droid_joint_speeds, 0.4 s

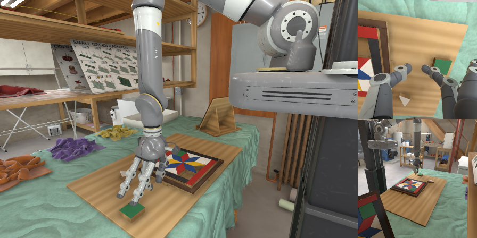R joints -22 54 2 126 29 -1 -93, 402 166 881, 0 3 -100, 3 100 3, 24, tips 0 -26 176, 30 124 157, 0 21 178, -30 122 159. Torso joints 969. Base. Camera 37 599 1259, 50 -83 -26, -86 -51 -2

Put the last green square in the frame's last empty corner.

[-0.05, 0.01, -0.02, -0.04, 0.01, 0.03, 0.02, 0.85, 0.000, -0.014, 0.000, 0.000, 0.000, 0.000, 0.000, 0.021, 0.000, 0.000, 0.000, 0.000, 0.000, 0.000, 0.000, 0.000]
